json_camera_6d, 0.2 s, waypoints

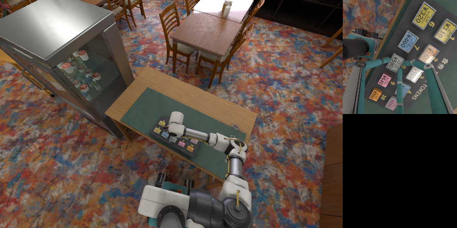R 22 177 1130, -3 50 86, 49 -75 45, 30, tips 0 -38 201, 12 6 200, -11 6 200. Base. Camera 1128, 0 -48 -88
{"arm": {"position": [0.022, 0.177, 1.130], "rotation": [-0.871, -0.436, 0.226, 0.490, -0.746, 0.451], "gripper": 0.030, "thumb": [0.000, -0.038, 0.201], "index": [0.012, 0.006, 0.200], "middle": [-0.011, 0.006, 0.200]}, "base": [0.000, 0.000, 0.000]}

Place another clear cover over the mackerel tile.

{"arm": {"position": [0.022, 0.178, 1.131], "rotation": [-0.871, -0.438, 0.222, 0.489, -0.742, 0.458], "gripper": 0.016, "thumb": [0.000, -0.028, 0.200], "index": [0.005, -0.001, 0.197], "middle": [-0.005, -0.002, 0.197]}, "base": [0.000, 0.000, 0.000]}
